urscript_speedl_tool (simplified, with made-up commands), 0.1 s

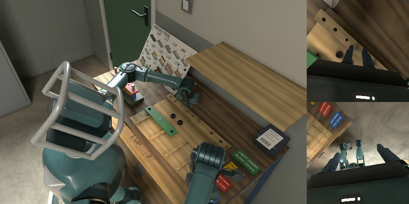R 137 718 322, 0 100 0, 14 0 -99, 110. L 190 965 938, 14 94 31, 91 0 -40, 27. Base. Camera 1055, 0 71 70, 100 0 0

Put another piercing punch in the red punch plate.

right: speedl(in_tool([0.000, 0.000, 0.000, 0.00, 0.00, 0.00]), a=5)
right: rq_move(0)
left: speedl(in_tool([-0.008, 0.000, 0.022, 0.00, 0.00, 0.00]), a=5)
left: rq_move(191)
set_base([0.000, 0.000, 0.00])
